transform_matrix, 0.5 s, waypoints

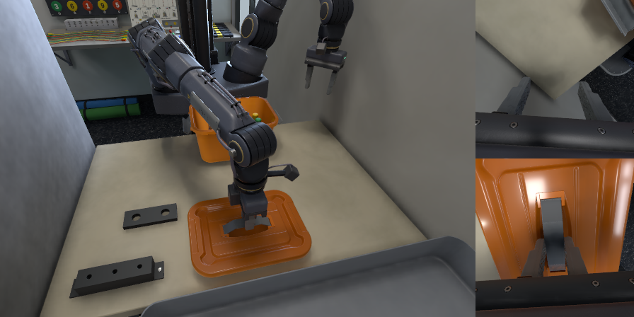R 686 -65 61, 0 0 -100, 99 -10 0, 25. L 360 302 207, 0 0 -100, -81 -59 0, 65. Base. Camera 1025 -209 557, -72 25 -64, 32 95 1
right matrix: 0.104 0.995 0.000 0.686 0.995 -0.104 -0.002 -0.065 -0.002 0.000 -1.000 0.061; gripper: 0.025
left matrix: 0.588 -0.809 -0.002 0.360 -0.809 -0.588 -0.004 0.302 0.002 0.005 -1.000 0.207; gripper: 0.065
base: 0.000 0.000 0.000

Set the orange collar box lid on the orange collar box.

right matrix: 0.104 0.995 -0.002 0.548 0.995 -0.104 -0.001 -0.035 -0.001 -0.002 -1.000 0.190; gripper: 0.019
left matrix: 0.588 -0.809 -0.002 0.360 -0.809 -0.588 -0.004 0.302 0.002 0.004 -1.000 0.207
